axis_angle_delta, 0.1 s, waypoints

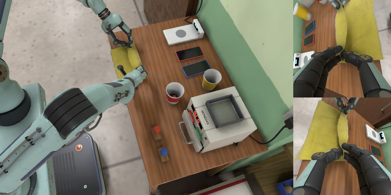R 639 216 903, 39 65 -65, 86 0 51, 0, tips 0 -6 177, 15 7 179, -15 7 178. L 638 407 906, 45 -50 -74, -86 0 -51, 0, tips 0 5 176, 15 -7 179, -15 -7 179. Camera 497 -402 1878, 13 43 -89, 96 -28 1

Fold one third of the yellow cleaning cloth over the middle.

right position: -1.4 0.0 -0.8; rotation: -0.30 0.95 -0.03 0.5; gripper: 0.1; thumb: 0.0 2.4 -1.3; index: 0.0 -2.0 -1.0; middle: 0.0 -1.7 -0.8
left position: -1.3 0.0 -0.8; rotation: -0.33 0.89 -0.31 0.5; thumb: 0.0 -2.2 -1.3; index: 0.0 2.0 -1.0; middle: 0.0 1.9 -0.9
